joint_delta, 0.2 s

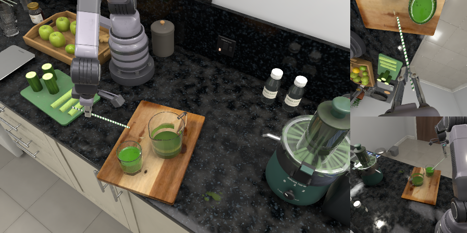R joints -33 44 80 -15 70 95, 421 222 260, -6 -33 -94, 81 54 -24, 5. Camera 733 737 883, -53 -36 -76, -56 83 0

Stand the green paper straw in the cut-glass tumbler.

R454482491441504656501
